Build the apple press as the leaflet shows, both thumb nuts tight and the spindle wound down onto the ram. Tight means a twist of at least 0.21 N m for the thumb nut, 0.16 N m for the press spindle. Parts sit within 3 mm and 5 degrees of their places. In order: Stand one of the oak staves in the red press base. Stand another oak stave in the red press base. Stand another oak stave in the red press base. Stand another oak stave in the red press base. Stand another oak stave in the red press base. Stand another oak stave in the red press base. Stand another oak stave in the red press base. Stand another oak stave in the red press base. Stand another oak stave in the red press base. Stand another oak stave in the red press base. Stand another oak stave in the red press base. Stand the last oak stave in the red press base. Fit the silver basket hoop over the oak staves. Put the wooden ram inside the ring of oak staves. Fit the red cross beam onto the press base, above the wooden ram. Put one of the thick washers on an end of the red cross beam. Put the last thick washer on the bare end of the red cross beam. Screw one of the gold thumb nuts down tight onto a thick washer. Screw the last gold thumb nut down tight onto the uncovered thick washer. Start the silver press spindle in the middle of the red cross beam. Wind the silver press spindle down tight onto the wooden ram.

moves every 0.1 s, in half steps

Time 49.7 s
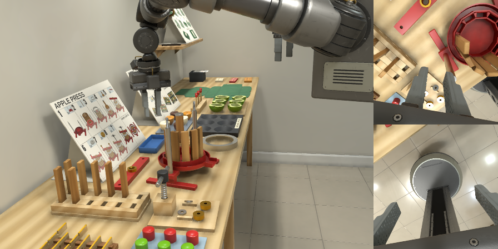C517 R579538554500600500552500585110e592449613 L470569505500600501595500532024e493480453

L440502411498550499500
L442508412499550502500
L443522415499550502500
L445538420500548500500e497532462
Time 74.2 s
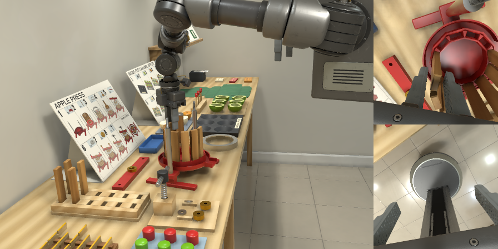C517 R579537554500600500552500585110e592449613 L483590542500600500560500420024e494492488

R500474500e500472500 L500472500e498478499
R500458500e502458501 L500456500e500460500
R503448499e506452501 L501446498e501450498
R503448499e506454501 L501448498e500452500
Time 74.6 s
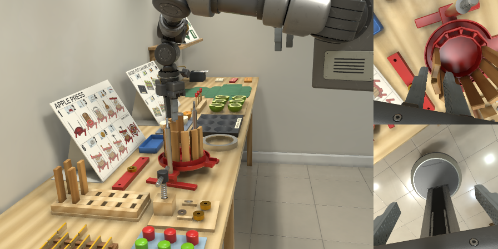C517 R579530554500600500552500585110e593442613 L483582542500600500560500420024e494485487

R500454500e502458501 L500454500e500456500
R499458502e500460500 L500460500e499460502
R500460500e498460499 L500462500e499460502
R500468500e494462499 L500468500e499466502
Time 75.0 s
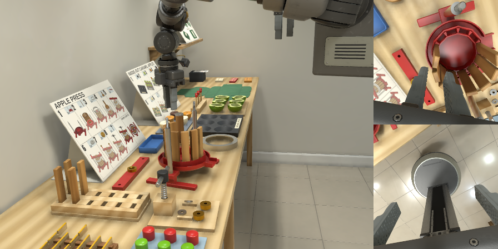C517 R579520554500600500552500585110e594433614 L483572542500600500560500420024e494476487

Re492476499 Le498480504
R500496500
hold
hold
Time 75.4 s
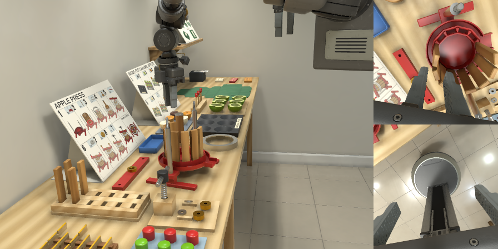C517 R579519554500600500552500585110e592430613 L483571542500600500560500420024e494474488

hold
hold
B500500499
B500500494
